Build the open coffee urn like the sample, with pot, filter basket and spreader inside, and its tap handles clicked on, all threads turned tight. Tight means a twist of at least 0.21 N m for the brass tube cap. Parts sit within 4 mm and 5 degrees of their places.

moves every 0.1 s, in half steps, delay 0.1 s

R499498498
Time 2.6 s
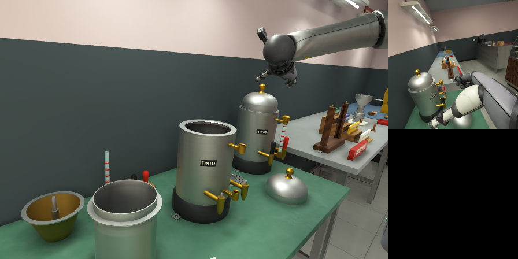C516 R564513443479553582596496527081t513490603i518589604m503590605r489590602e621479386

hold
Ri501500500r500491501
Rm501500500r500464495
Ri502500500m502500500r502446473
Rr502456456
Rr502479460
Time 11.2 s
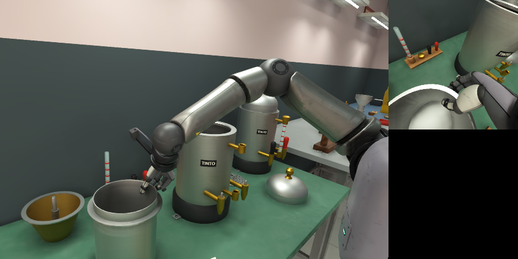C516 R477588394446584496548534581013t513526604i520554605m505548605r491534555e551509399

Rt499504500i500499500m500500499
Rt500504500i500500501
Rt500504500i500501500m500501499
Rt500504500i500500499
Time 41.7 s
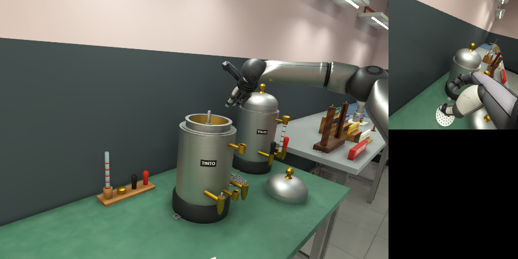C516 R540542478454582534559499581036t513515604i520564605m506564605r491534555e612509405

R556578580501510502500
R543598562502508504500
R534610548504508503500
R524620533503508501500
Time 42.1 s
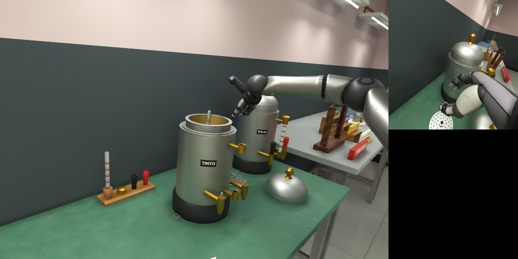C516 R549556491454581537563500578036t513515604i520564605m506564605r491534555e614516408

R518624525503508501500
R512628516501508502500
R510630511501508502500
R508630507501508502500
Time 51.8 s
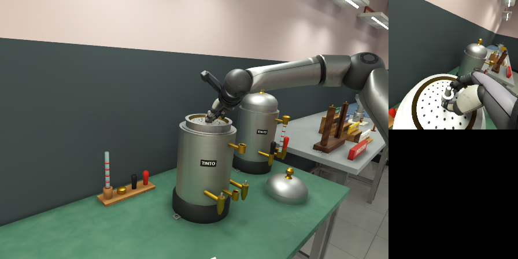C516 R519547444449580532551498586019t512522605i520554606m505554605r491536546e603501399

Rt500498500i500502500m500502500
Rt500497500i500503500m500503500
Rt500496500i500504500m500504500
Rt500493500i500509500m500508500r500499502
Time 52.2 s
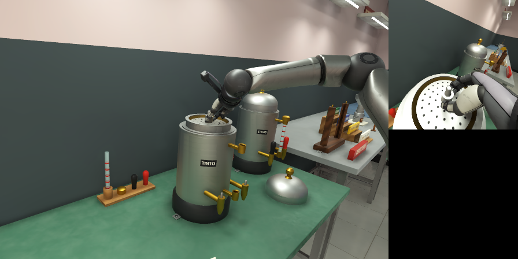C516 R519547444449580532551498586023t512520605i520556606m505555605r491536546e602502399

Rt501495500i500507500r500499504
Rt501497500r500499505
Rm500502500r500499505
Rr500499504
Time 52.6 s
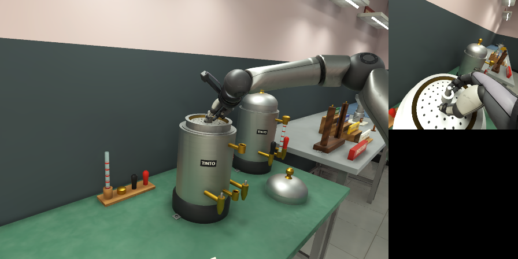C516 R519547444449580532551498586036t512515605i520564606m505563606r491535550e602502399

Rr500499504
hold
R501486497t500501500
R500470496
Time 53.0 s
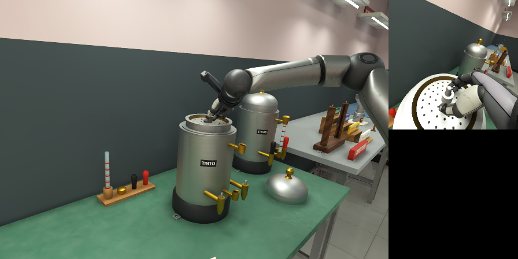C516 R519547444449580532551498586037t513514605i520564606m505563606r491534555e602502399

R500454496
R498448496
R499456498
hold
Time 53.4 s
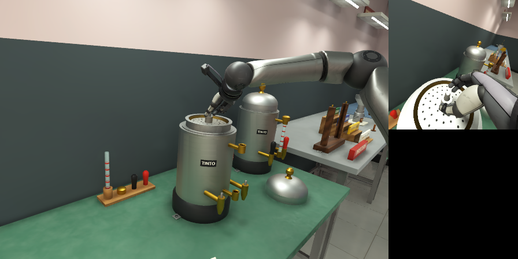C516 R518541444449580532551498586036t513515605i520564606m505563606r491534555e603500398

R502488499
hold
hold
hold
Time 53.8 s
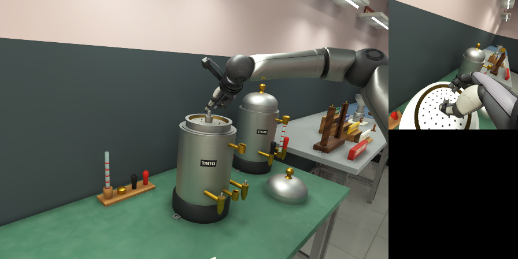C516 R519538444449580532551498586036t513515605i520564606m505563606r491534555e603499398

B501500501
B508499506
B521497516
B536496528
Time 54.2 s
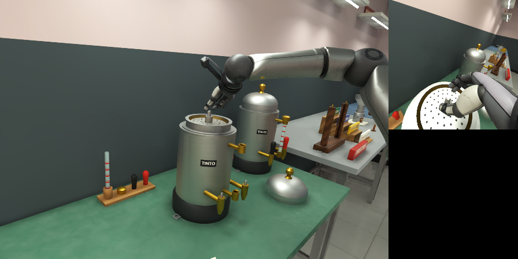C516 R516538444448580531550498586036t513515605i520564606m505563606r491534555e602499398

B548495538
B557494545
B561493548
B561494547
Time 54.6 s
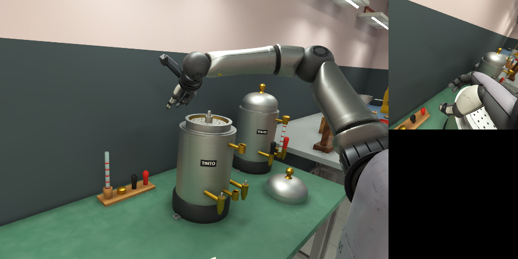C516 R482538444446580525540498592036t513515605i520564606m505563606r491534555e576499407

B556494544
B547495537
B534496528
B519498516
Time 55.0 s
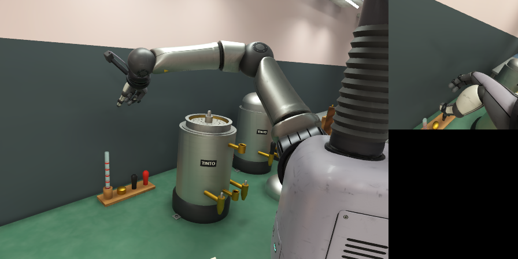C516 R446539440443580519529498596036t513515605i520564606m505563606r491534555e543499415

hold
hold
hold
hold
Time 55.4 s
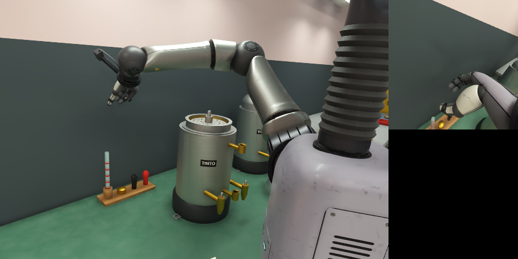C516 R443538439442580518527498596036t513515605i520564606m505563606r491534555e537499416

R493502499
hold
hold
hold
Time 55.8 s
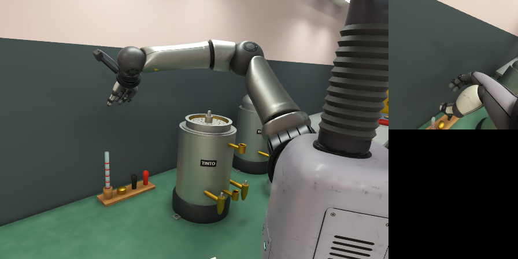C516 R442538439443580518527498596036t513515605i520564606m505563606r491534555e536499416

hold
hold
R494518501498496490500
R488536503495492480500
R483556506492488469500
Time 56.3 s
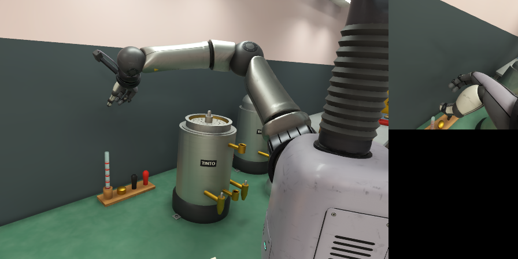C516 R442540439445582517526498597036t513515605i520564606m505563606r491534555e536499416

R480566505492486464500
R480570505491484462500
R480572505493484461500
R479572508493484461500
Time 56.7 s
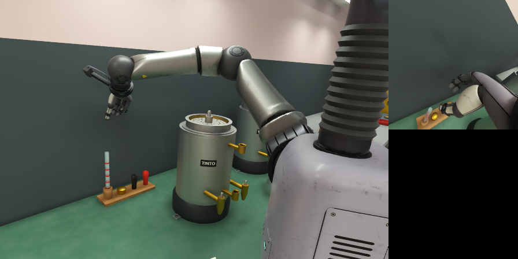C516 R439551440462592508518499598036t513515605i520564606m505563606r491534555e529503415

R479572508493484461500
R478572506495484462500
R480570505495484462500
R482566504497486466500
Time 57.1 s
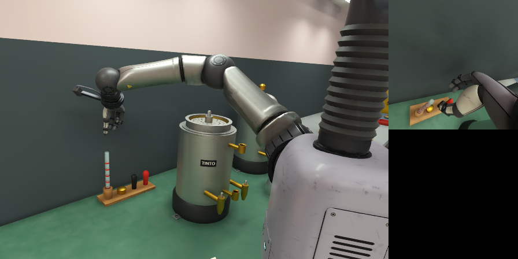C516 R436564441483599502508500600036t513515605i520564606m505563606r491534555e519509413

R484556503499488470500
R489536501499492480500
R494516501
R499504498
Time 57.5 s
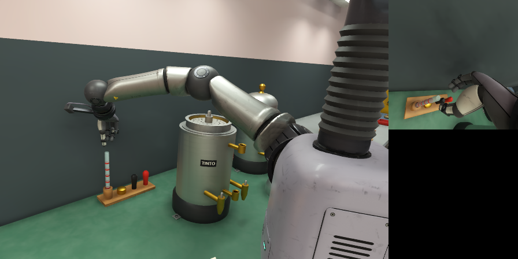C516 R434573442499600500502500600036t513515605i520564606m505563606r491534555e509516409

hold
hold
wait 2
R499512498t500503499i500497499m500498499
R499528498t500508499i500495499m500496499r500500499
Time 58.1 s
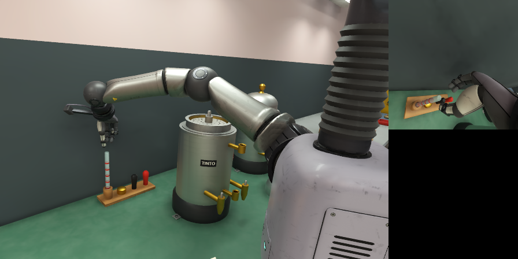C516 R434574442500600500501500600036t513515605i520564606m505563606r491534555e509517408

R499542498t500502500i500498500m500499500r500499500
R499542498t500505500i500497500m500498500r500500499
R501536497t500498500i500500501m500500501r500500501
R501526497i500499500
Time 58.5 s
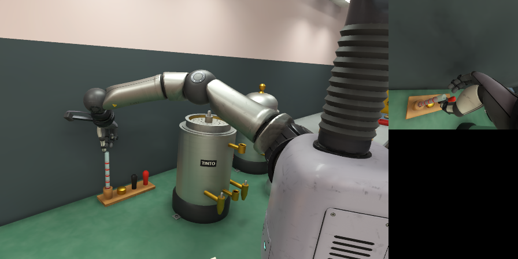C516 R433580442500600500502500600029t513520604i520561605m505561605r491534555e508519409

R503516496i500501500
hold
hold
R502498499
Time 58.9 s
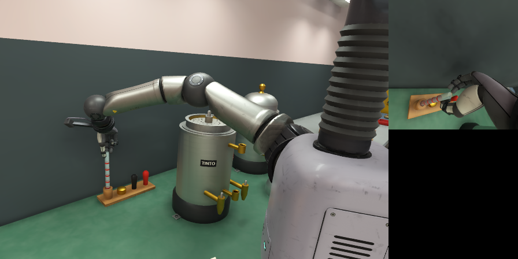C516 R433583442500600500502500600030t513518604i520561606m505561606r491534556e507521409

hold
hold
R501498497
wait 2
Rt500504501i500494500m500494500
hold
Rt500504500i500494499m500494499
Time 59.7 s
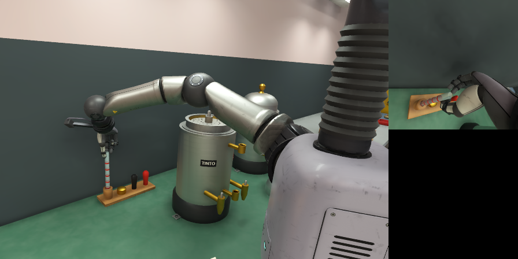C516 R433584442500600500502500600026t513520605i520558606m505558606r491534556e507521409

Rt500506500i500494500m500494500
Ri500495500m500494500
Rt500505500i500496500m500495500
Rt500505500i500494500m500494500
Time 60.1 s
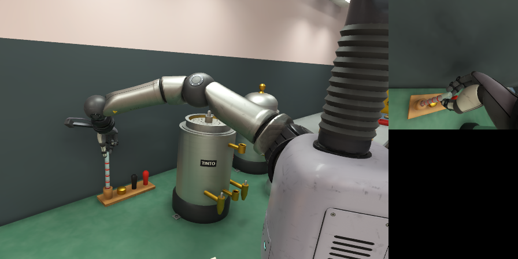C516 R433584442500600500502500600013t513525605i520551606m505551606r491534556e507521409

Rt500505500i500495500m500494500
Rt500501500i500495500m500498500
Rt500504498i499498499m500498498
Rt501510497i499497499m500497498r500500498
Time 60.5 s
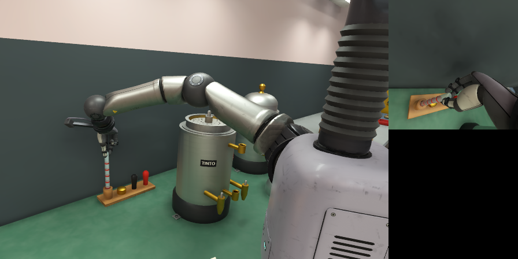C516 R434583442500600500502500600008t513526605i520547606m505547606r491534556e507521409

Rt501514496i499497498m499495497
R501490497t501512496i499496498r500500497
R501476497i499495498m499494498
R501456497t501510497i499494498r500500498
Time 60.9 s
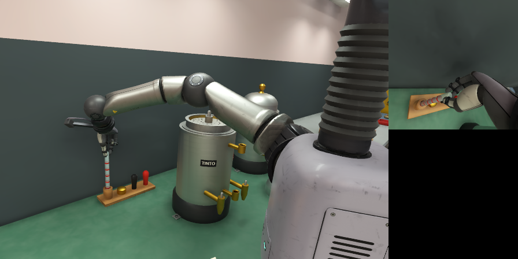C516 R433583442500600500502500600006t513529604i520548605m505547605r491534553e507521409

R501442497r500500498
R503426496
R505408496r500500498
R507390492
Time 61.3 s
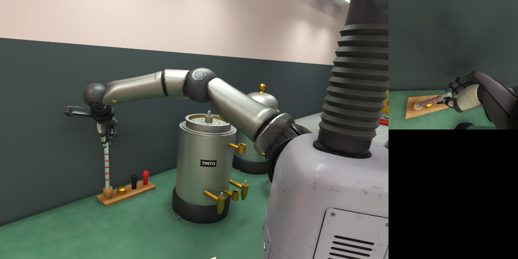C516 R433574442500600500501500600006t513529604i520548605m505546606r491534551e508518408

R512374488r500501498
R516364482
R520360477
R525362473t500510497r500501498
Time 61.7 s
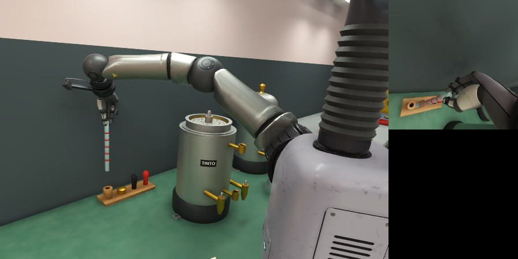C516 R435553440499600500501500600006t513529604i520548605m505546606r491535549e511511406

R529364468
R537366460
R545370454
R554378446
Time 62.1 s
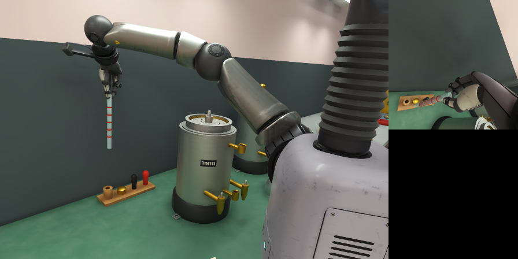C516 R440530435500600500501500600006t512529604i520548605m505546606r491536547e514503402

R561388438501498497500
R567402431
R569420427
R567440431
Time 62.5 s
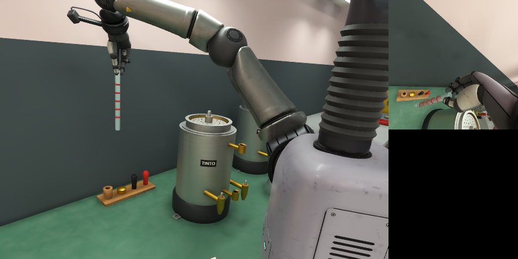C516 R450512425500600500501500600006t512529604i520548605m504546606r491536547e521494399

R559460439
R545474454
R527486472
hold
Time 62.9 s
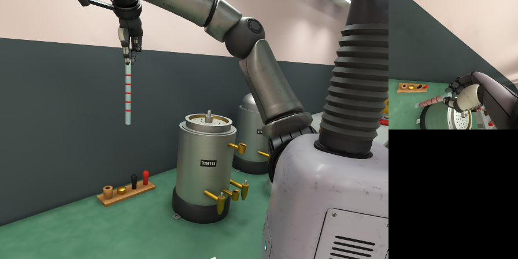C516 R459505416500600501500499600006t512529604i520548605m504546606r491536547e530488398

hold
hold
hold
hold
B498502497
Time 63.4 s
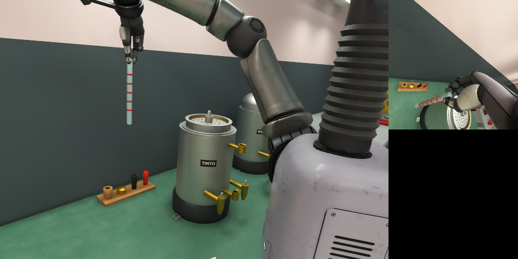C516 R460505415501600500501500600006t512529604i520548605m504546606r491536547e531488398

B494507487
Rt501510497i498493498 B488515472
B481523457
R505494491501500502500 B476530445
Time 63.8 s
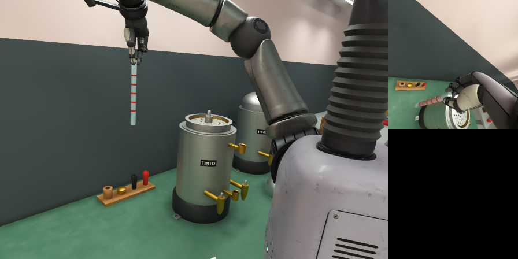C516 R465506417501600500504500600006t512529604i520548605m504546606r491536547e535487396

B472536436
R501498497 B470540429
B468542425
B468542424
